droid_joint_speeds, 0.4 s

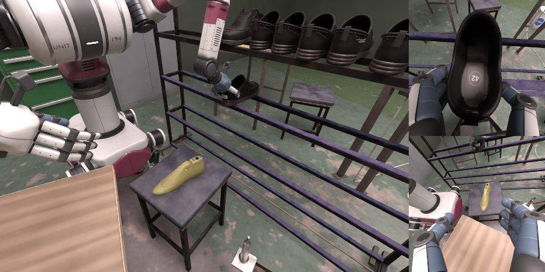R joints 103 61 102 100 134 75 -153, 559 -181 879, -24 75 -62, 97 17 -16, 90, tips 0 -55 145, 23 53 147, 0 53 147, -23 53 147. L joints 150 28 0 128 65 64 90, 456 492 731, 2 73 -68, 100 -3 0, 62, tips 0 37 144, 23 -44 147, 0 -43 147, -23 -40 147. Torso joints 77. Camera 1006 -220 1120, -58 56 -59, 70 72 -1

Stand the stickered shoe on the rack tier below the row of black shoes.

[0.00, 0.00, 0.00, 0.00, 0.00, 0.00, 0.00, 0.28, 0.000, 0.000, 0.000, 0.000, 0.000, 0.000, 0.000, 0.000, 0.000, 0.000, 0.000, 0.000, -0.05, 0.00, 0.01, -0.03, -0.01, 0.00, 0.02, 0.62, 0.000, 0.000, 0.000, 0.000, 0.000, 0.000, 0.000, 0.000, 0.000, 0.000, 0.000, 0.000, 0.000]
